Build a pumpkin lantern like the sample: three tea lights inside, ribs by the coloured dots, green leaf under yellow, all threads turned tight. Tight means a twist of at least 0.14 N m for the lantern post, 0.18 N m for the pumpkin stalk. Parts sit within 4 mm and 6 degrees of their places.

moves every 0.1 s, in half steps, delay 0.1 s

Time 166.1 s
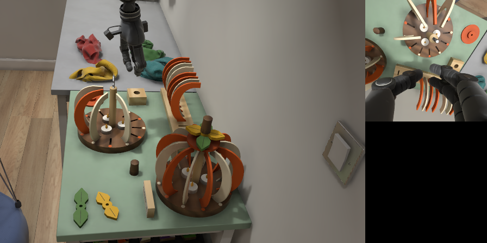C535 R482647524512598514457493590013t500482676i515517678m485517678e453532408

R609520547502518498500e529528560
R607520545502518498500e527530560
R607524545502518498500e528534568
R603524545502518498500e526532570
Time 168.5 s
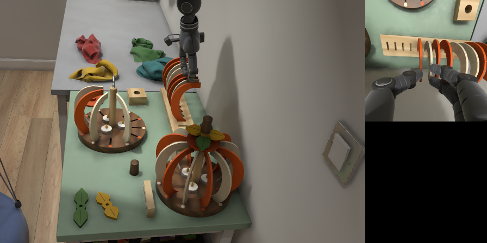C535 R526659546516598512481491598013t500482676i515517678m485517678e465544443

R500520482
R500520480
R500518480
R500516480
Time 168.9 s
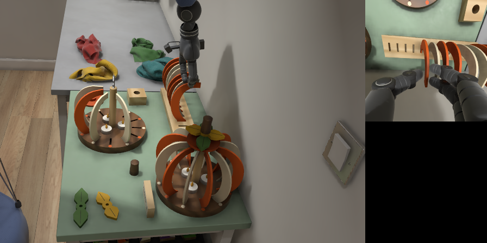C535 R526664542515598512480491598013t500482676i515517678m485517678e465547440

R500514482
R499510488e501506494
R499506492
hold
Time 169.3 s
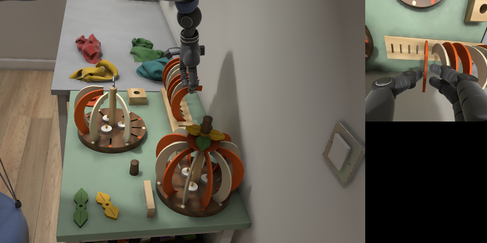C535 R527667538515598512480491598013t500482676i515517678m485517678e465549437

hold
hold
Rt500504500i500495500m500496500
hold
Ri500495500m500496500
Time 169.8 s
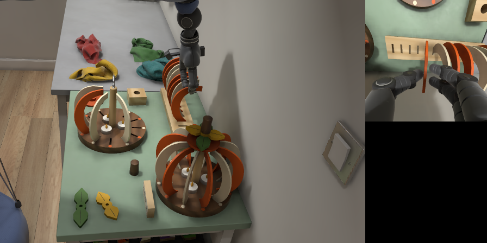C535 R527667538515598512480491598010t500483676i515515678m485516678e465549436

Rt500504500i500495500m500495500
Rt500501500i500499500
R498498502t500499500m500495500
Rt500501500i500498499m500499500
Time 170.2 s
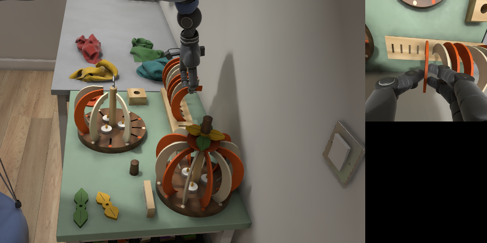C535 R527667538515598512480491598004t500486677i515512679m485512678e465548436

Rt500511496i500491497m500494497
Rt500521490i500484493m500487493
Rt500527486i500479490m500481491
R498496504t500525486
Ri500479490
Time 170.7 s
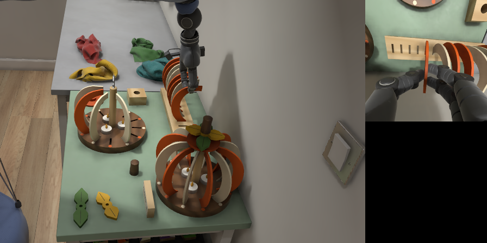C535 R527668538515598512480491598000t500488676i515510678m485510677e465549436

R498496504t500524487
R498496504m500481491
R498488504
R498478504
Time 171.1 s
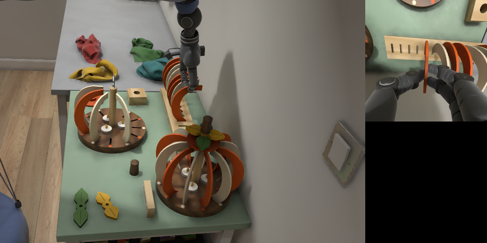C535 R527667538515598512480491598000t500488676i515510678m485510677e465549437

R496462502
R496446500
R493432495500496500500
R481426490500488500500e486458482
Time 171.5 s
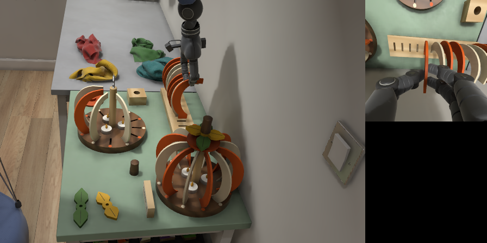C535 R527659538516598512480491597000t500488676i515510678m485510677e464545436

R464424480498478500500
R447420469498466500500
R430424461498456500500
R419428452498448500500e464454427
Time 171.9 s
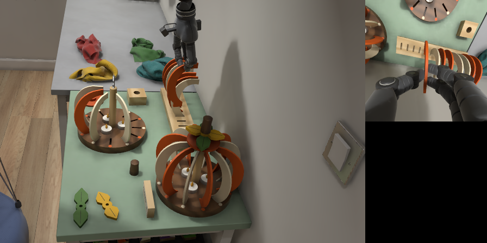C535 R520645534514598514465492593000t500488676i515510678m485510677e459534428

R411432449498442502500e459452425
R411434449498442502500e456456426
R411434449498442502500e456462428
R411432449498442502500e454462432
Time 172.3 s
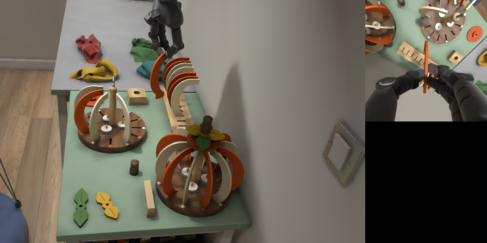C535 R500629522508598518427493568000t500488676i515510678m485510677e450524411

R409438449498440500500
R407448449498438500500
R409466449498440502500
R413488451498442502500e464490447
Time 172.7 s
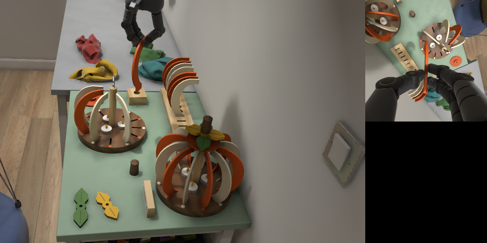C535 R484618513502598519407495536000t500488676i515510678m485510677e440516396

R423518456498448502500e475502457
R440548467498460502500e492522467
R458578479498472502500e509540479
R475600489500482502500e522552488
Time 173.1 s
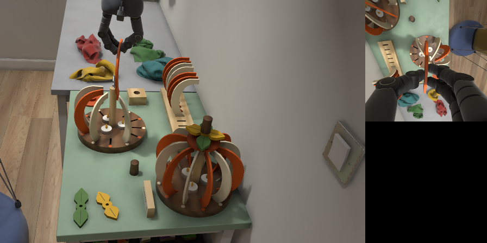C535 R467623502494598518400495498000t500488676i515510678m485510677e434516387

R485612494500490500500e529560495
R490616497500494500500e531564498
R490610499e528562501
R492594499e524556503
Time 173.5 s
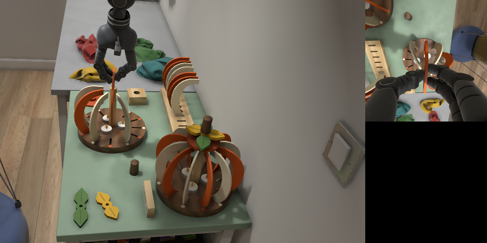C535 R464647501492598517401494490000t500488676i515510678m485510677e440528387

R494570499e518544500
R496548502500500498500
R498526502
hold
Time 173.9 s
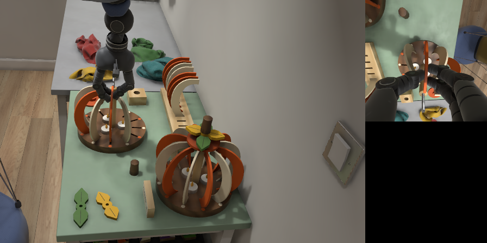C535 R463661501492598517401494490000t500488676i515510678m485510677e444536388

hold
hold
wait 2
R498496500
R498496498
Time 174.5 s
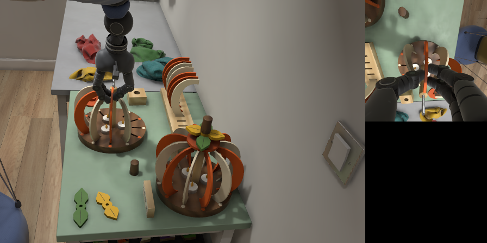C535 R463662501493598517401495490000t500488676i515510678m485510677e445537388

R498498498500502500500
R498502500
R498506502
R498508502
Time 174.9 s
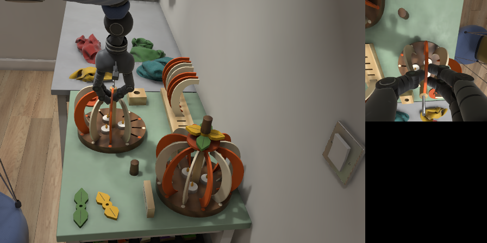C535 R463662500493598517401494491000t500488676i515510678m485510677e444538387

R498506502
hold
hold
R496498502
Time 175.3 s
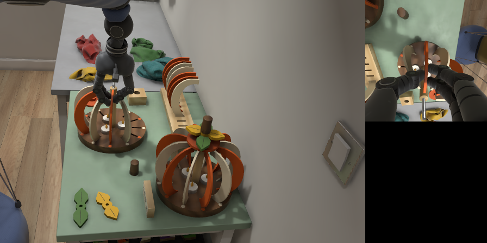C535 R464664500493598517401494491000t500488676i515510678m485510677e445539387

hold
R498500502
R498504504
R498510504
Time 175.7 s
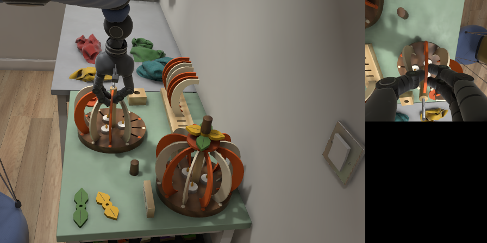C535 R463664500493598517401494491000t500488676i515510678m485510677e445539387

R498514502
R498512502
R498506502
hold
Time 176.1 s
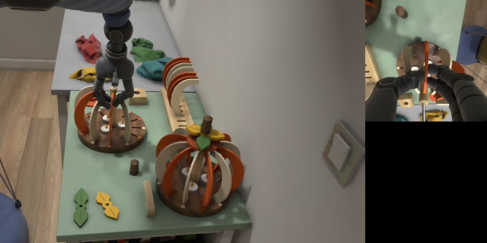C535 R463668500493598517401494491000t500488676i515510678m485510677e446541388

hold
hold
hold
Rt500516493i500486494m500488495
Rt500504499i500496499m500497499
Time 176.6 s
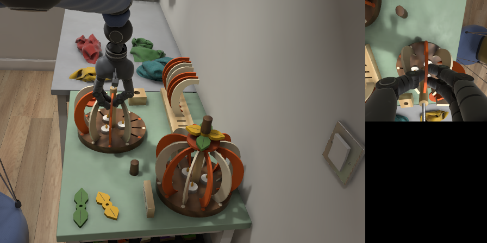C535 R463668500493598517401494491000t500488676i515510678m485510677e446541388

Rt500499500i500501500m500501500
R498498502t500498500i500502500m500502500
Rt500497499i500503499m500503499
Rt500497500i500503500m500503500
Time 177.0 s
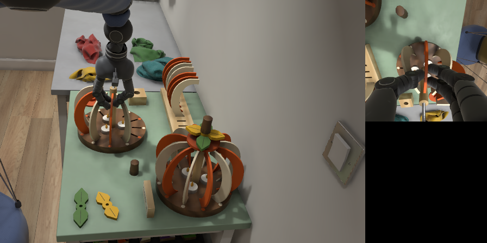C535 R463667500493598517401494491004t500486676i515512678m485512678e446541388

Rt500497500i500503500
Rt500499500i500503500m500503500
Rt500499500m500502500
R498494504i500502500
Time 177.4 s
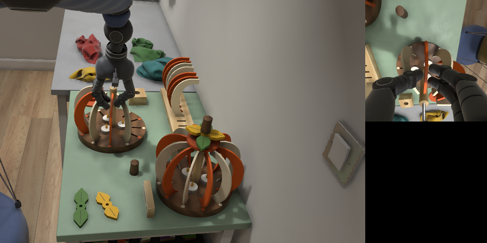C535 R463668500493598517401494491010t500483676i515515678m485515678e446541388

R497486506
R499470508
R500456514t500499500m500501500e495474507
R507444525498506500500e498466516
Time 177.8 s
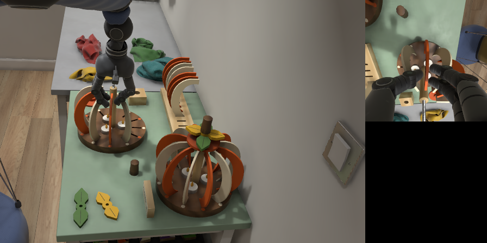C535 R463666501493598517401494491011t500482676i515517678m485516677e446540388

R520442537498516502500e505472527
R538450549500530502500e512482536
R560468558502544502500e519496541
R579486566502556502500e530510554
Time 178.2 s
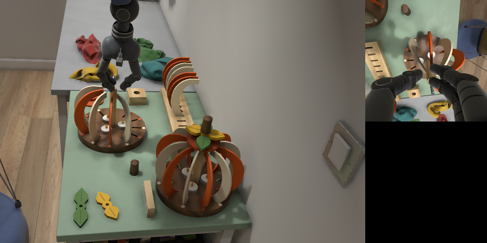C535 R469654508494598517400494503013t500482676i515517678m485517678e446533394

R590500573502564502500e537520565
R594506576502568502500e540526573
R596510576502568502500e539532575
R596510576502568500500e537532577
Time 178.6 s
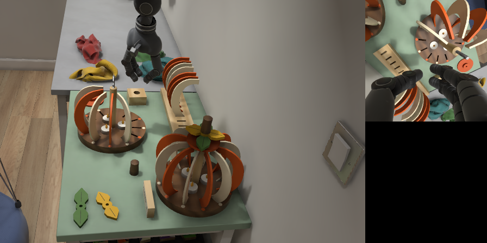C535 R485653521499598519409491540013t500482676i515517678m485517678e454535408

R594510576502568498500e535532581
R596510576504570498500e532534584
R590510573504566498500e530536588
R579510564502558498500e524536581
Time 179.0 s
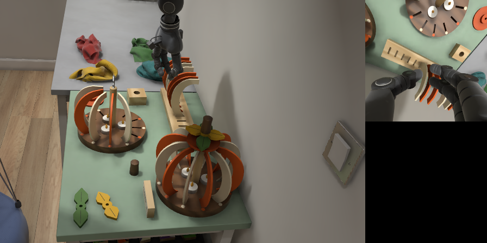C535 R508656538508598518445489583013t500482676i515517678m485517678e461541426

R566508552502548498500e518530569
R544508536502532498500e512522550
R526504521502520496500
R509500509
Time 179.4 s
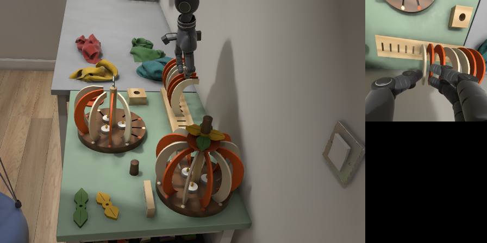C535 R522658549513598516475488596013t500482676i515517678m485517678e465546441

R500498502500502498500
hold
R498498502
hold
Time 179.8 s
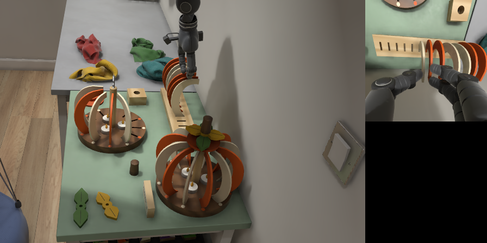C535 R525659550515598516480487597013t500482676i515517678m485517678e465547442

hold
R498502500
R500508498
R503516494
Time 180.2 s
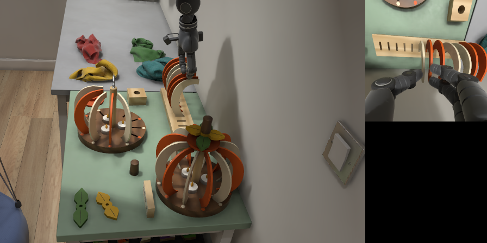C535 R525659550515598516480487597013t500482676i515517678m485517678e465547442

R503522490
R504522486
R502518486
R502516486
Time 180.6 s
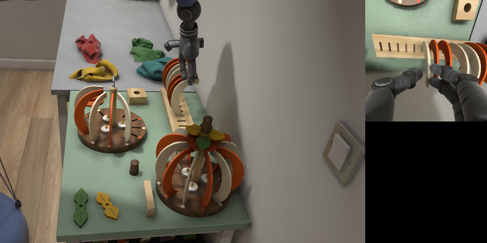C535 R526664548515598516480488597013t500482676i515517678m485517678e466550441

R500516486
R499512490
R499506494
hold
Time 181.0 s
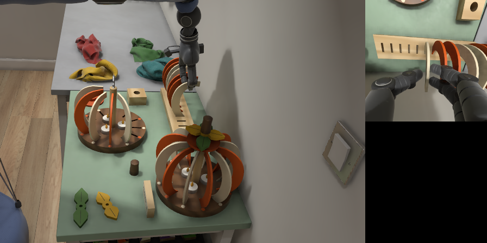C535 R526668545515598516480487597013t500482676i515517678m485517678e466552439

hold
R498498502
hold
Rt500503500i500496500m500497500
hold
R498496504t500504500i500495500m500496500
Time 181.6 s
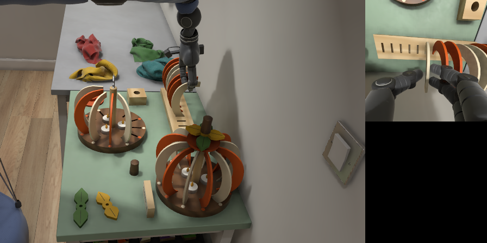C535 R527668545515598516480487597010t500483676i515516678m485516678e466552438

Rt500504501i500499500m500496501
Ri500501500m500496501
Rt500504500i500501500m500496500
Rt500504498i500496499m500496498
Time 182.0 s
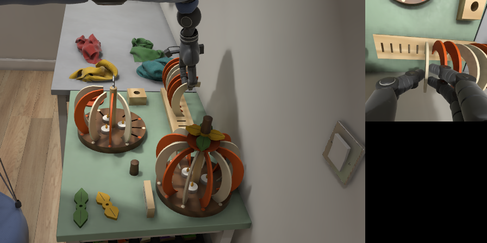C535 R527668545515598516480487597004t500487677i515514678m485512679e466552439

Rt500514493i500488495m500489494
Rt500522488i500481492m500482491
Rt500524486i500480491m500480490
Rt500524487
hold
R498496504
